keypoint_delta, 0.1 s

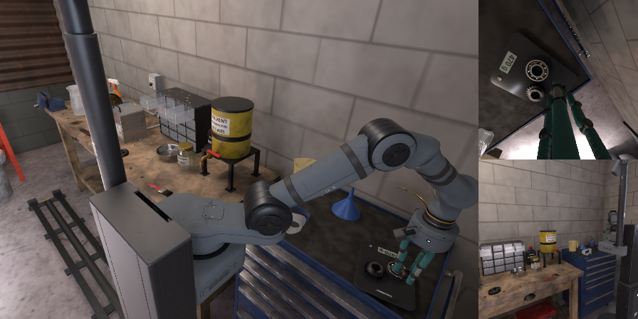R 513 660 509, -2 100 1, 77 2 -63, 36. Base. Camera 841, 2 51 86, 100 -4 0

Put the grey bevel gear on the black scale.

R502536499511501493496499505
